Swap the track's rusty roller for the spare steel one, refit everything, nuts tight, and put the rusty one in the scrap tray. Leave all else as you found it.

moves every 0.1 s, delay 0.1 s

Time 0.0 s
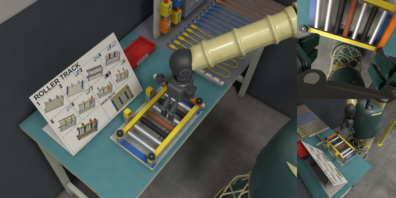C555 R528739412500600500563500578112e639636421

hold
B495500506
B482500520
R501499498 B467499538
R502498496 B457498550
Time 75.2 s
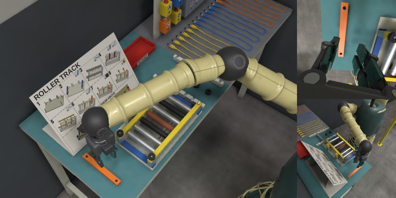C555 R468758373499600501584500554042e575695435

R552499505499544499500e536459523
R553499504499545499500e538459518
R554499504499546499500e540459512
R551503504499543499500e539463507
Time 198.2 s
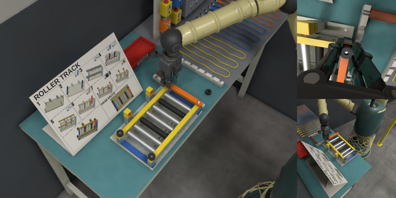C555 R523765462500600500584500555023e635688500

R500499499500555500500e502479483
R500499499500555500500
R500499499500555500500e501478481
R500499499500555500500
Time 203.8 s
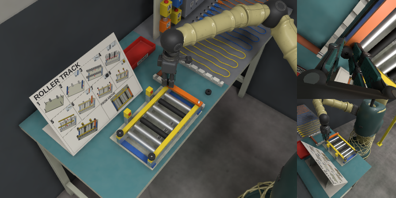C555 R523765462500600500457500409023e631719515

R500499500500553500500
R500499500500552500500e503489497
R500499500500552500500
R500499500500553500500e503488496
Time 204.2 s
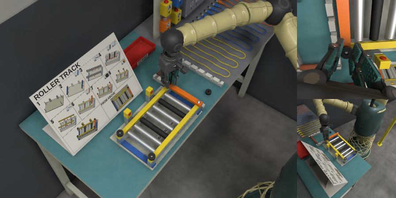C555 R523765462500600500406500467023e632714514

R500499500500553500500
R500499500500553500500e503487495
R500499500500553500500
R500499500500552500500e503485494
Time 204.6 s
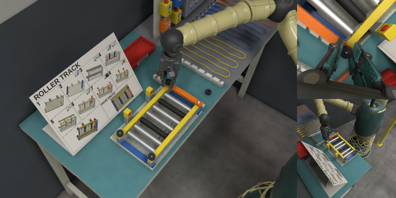C555 R523765462500600500411500545023e633708511

R500499500500552500500e502486494
R500499500500553500500
R500499500500553500500e503485493
R500499500500552500500
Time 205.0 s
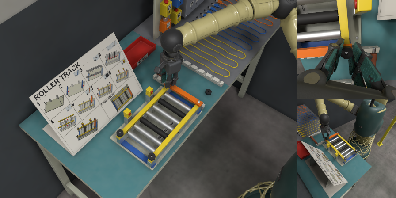C555 R523765462500600500469500595023e634702509

R500499500500552500500e503483491
R500499499500553500500
R500499499499553500500e503483490
R500499499499553500500e503485491
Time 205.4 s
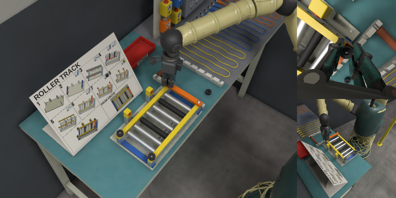C555 R523766462500600500547500588023e635694504

R500499499499553500500
R500499499499554500500e503480487
R500499499500555500500e502481486
R500499499500555500500
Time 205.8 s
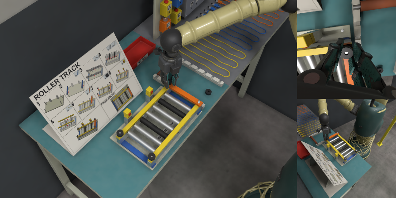C555 R523766462500600500596500526023e635685498

R500499499500555501500e502478482
R500499499500556500500
R500499499500555500500e500477478
R500499498500551500500e500480479
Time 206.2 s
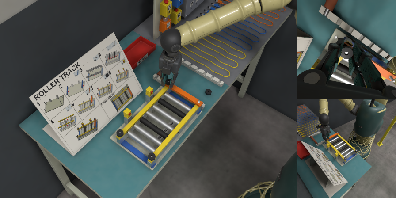C555 R523766462500600500584500446023e636675489

R499498499500532500500
R499498499500511500500
hold
hold
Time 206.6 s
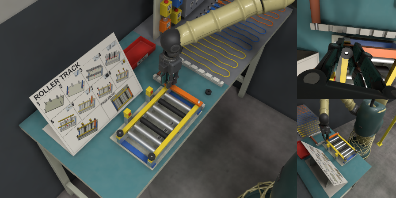C555 R523766462500600500565500424023e636672485

R499498499500500500514
R499498499500500500511
hold
hold
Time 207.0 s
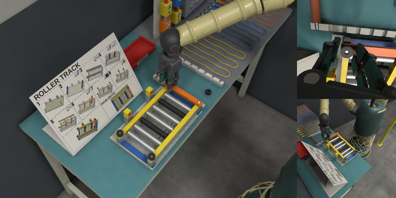C555 R523765462500600500565500424034e635672485

R501501500500487500500
R501501499500465500500e502516518
R500500500500450500500e501523525
R500500501500445500500e500524524
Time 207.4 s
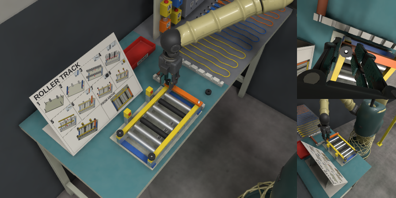C555 R523765462500600500591500460034e636678491

R500500500500445500500e500524521
R500500499500445500500
R500500500500445500500e499522517
R500500500500445500500e498523518
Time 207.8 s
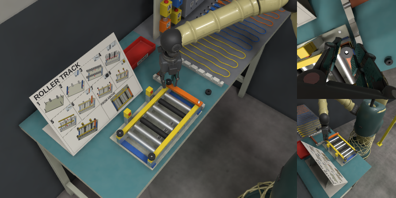C555 R523765462500600500591500541034e636687500

R500501500500445500500
R500501499500446500500e498520513
R500500499500447500500
R500500500500448500500e498518510
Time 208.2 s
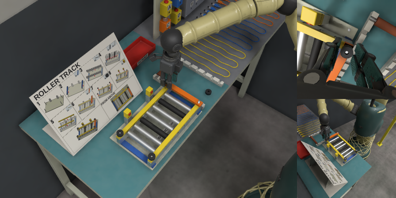C555 R523765462500600500532500595034e635696505

R500499500500448500500e498518510
R500500500500448500500
R500500499500448500500e497516508
R500500499500447500500
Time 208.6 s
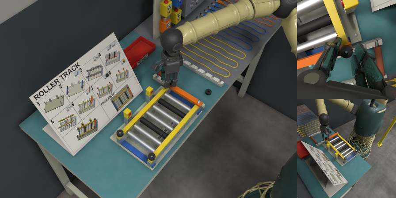C555 R523765462500600500455500590034e634703509

R500500500500447500500e497517508
R500500500500448501500
R500501500500448500500e497515506
R500500499501447500500
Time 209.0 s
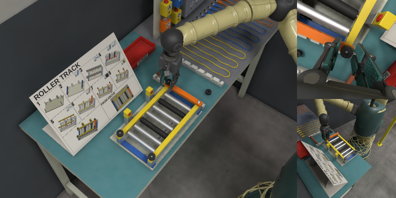C555 R523765462500600500405500531034e633710512

R499500499501447500500e497514505
R500499499500448500500
R500501500500448500500e498514505
R500500500500448500500
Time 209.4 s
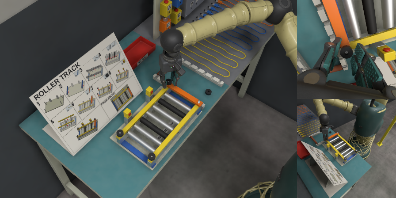C555 R523765462500600500412500453034e631715514

R500500500500448500500e497513504
R500499500500447500500
R500501499500447500500e498513504
R500500499500448500500
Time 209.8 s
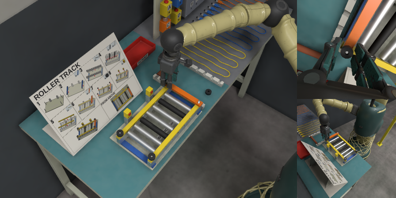C555 R523765462500600500472500404034e630720516

R500500500500448500500e497512503
R500500500500459500500
R500500499500480500500
hold
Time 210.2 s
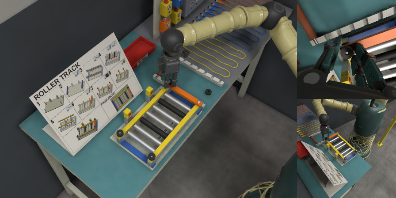C555 R523765462500600500528500404034e629724517

R500499499
R500500500500500500480
hold
hold
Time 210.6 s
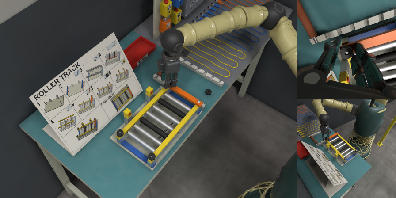C555 R523765462500600500529500404024e629724517

hold
hold
hold
R500500500500512500500e500500500
R500500500500532500500
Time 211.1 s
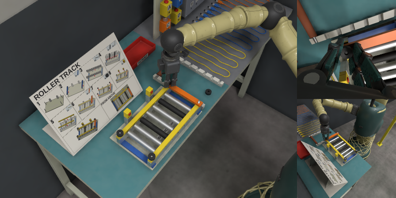C555 R523765462500600500526500404023e630724517

R500500500500546500500e502491498
R500500500500550500500
R500500500500551500500e502490497
R500500500500551500500
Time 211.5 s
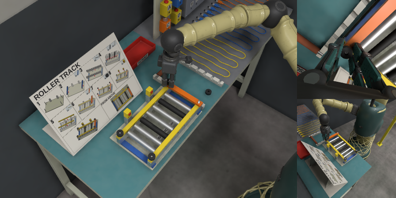C555 R523765462500600500460500408023e631719516

R500499500500551500500e502488496
R500499500500552500500e502490497
R500499500500553500500
R500499500500553500500e503487496
